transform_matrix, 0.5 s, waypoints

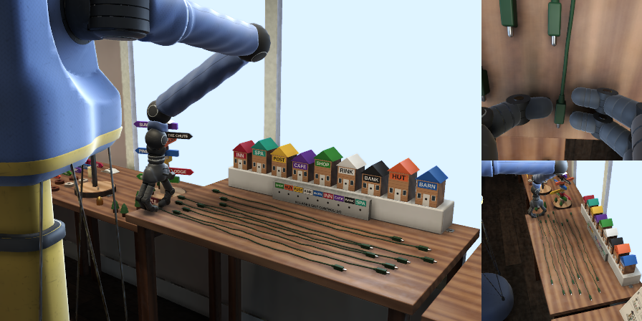R 630 -43 4, 1 4 -100, -93 38 1, 20, tips 0 -22 158, 15 20 160, -15 20 160. Base. Camera -1039 -843 649, 93 27 -25, 28 -96 0
matrix: -0.379 -0.925 0.008 0.630 -0.925 0.379 0.036 -0.043 -0.037 0.006 -0.999 0.004; gripper: 0.020; thumb: 0.000 -0.022 0.158; index: 0.015 0.020 0.160; middle: -0.015 0.020 0.160
base: 0.000 0.000 0.000

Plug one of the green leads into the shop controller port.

matrix: -0.379 -0.925 0.009 0.630 -0.925 0.379 0.037 -0.043 -0.038 0.006 -0.999 0.004; gripper: 0.008; thumb: 0.000 -0.016 0.158; index: 0.015 0.013 0.160; middle: -0.015 0.014 0.160
